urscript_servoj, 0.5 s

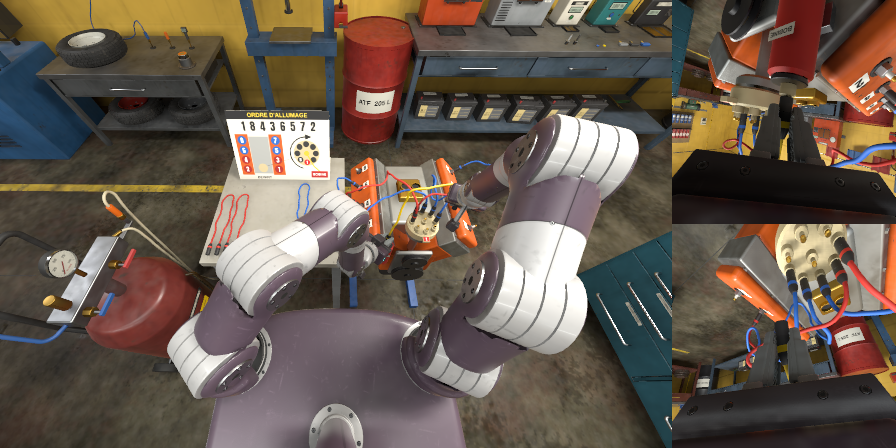R joints 23 14 34 103 4 -4 -4, 482 -371 1136, 49 -22 -84, 40 92 0, 15. L joints -44 49 43 83 0 -55 0, 435 -175 989, 62 -60 -51, 70 72 0, 15. Torso joints 886. Base. Head 0 57. Camera 9 0 1748, 54 0 -84, 0 -100 0
servoj([0.4047, 0.2396, 0.5937, 1.8032, 0.0749, -0.0617, -0.0723]) # right
rq_move(215) # right
servoj([-0.7707, 0.8587, 0.7581, 1.4559, 0.0005, -0.9666, 0.0014]) # left
rq_move(216) # left
set_torso([0.886])
set_base([0.000, 0.000, 0.0000])
set_head([0.0010, 0.9994])

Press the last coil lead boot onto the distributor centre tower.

servoj([0.4038, 0.2358, 0.5918, 1.8060, 0.0772, -0.0587, -0.0723]) # right
rq_move(253) # right
servoj([-0.7690, 0.8407, 0.7566, 1.4710, -0.0072, -0.9447, 0.0060]) # left
rq_move(255) # left
set_torso([0.885])
set_base([0.000, 0.000, 0.0001])
